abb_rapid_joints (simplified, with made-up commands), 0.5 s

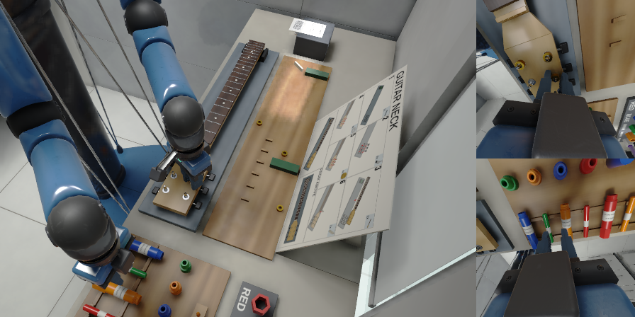R joints 35 2 109 0 -111 -35, 373 -425 83, 0 0 -100, -1 -100 0, 23. L joints -50 26 71 0 -97 112, 413 -173 58, 0 0 -100, 88 -47 0, 20. Torso joints 725. Base. Camera 631 -537 742, -16 55 -82, 94 33 3
T_ROB_R: MoveAbsJ [35.5,2.1,108.8,0.0,-110.9,-34.7], v10, fine, tool0;
T_ROB_R: g_MoveTo 23.4;
T_ROB_L: MoveAbsJ [-49.5,25.9,71.1,-0.2,-96.9,111.5], v10, fine, tool0;
T_ROB_L: g_MoveTo 19.9;
Set_torso [725.2];
Set_base [0.0,0.0,0.0];

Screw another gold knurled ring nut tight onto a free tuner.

T_ROB_L: MoveAbsJ [-49.4,25.9,71.1,0.1,-96.8,166.3], v10, fine, tool0;
